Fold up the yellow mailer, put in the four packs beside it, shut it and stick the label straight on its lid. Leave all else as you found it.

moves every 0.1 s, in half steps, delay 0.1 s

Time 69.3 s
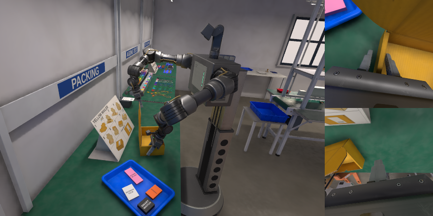C525 R470645574533594491493512599000e476553628 L489682481454588492483500599034e518583432

R492494486500498477500 L502470499499504498500
R484488471499496457500 L501440496499510498529
R476480455498496459500 L493414483500528494500
R476478448498498476500 L489412466501546487500
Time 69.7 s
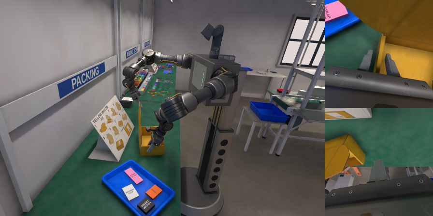C525 R467644571550586491493514599000e475554618 L489674481454589494488501599037e518579431

R486484464 L481436437500558484500
R496492486 L478470415498564484500
R501498502500500500500 L470496402496566485500e569466432
L468508403496566485500
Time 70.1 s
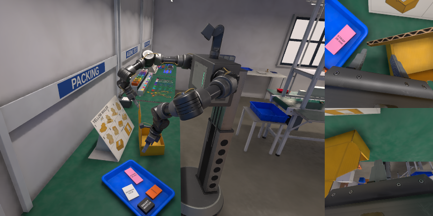C525 R465641565555583491494515599000e475555602 L485664467465593509528501596063e530565415

L465516398494566485500e529496478
L468518393493562487500
L473520397494548491500
L475518405495532495500
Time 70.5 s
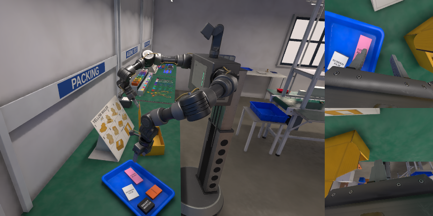C525 R465642565556583491494515599000e475554602 L478667447480596517565500576063e536563409

L480522431497516497500
L486526454498506499500
L494520477
L497508490
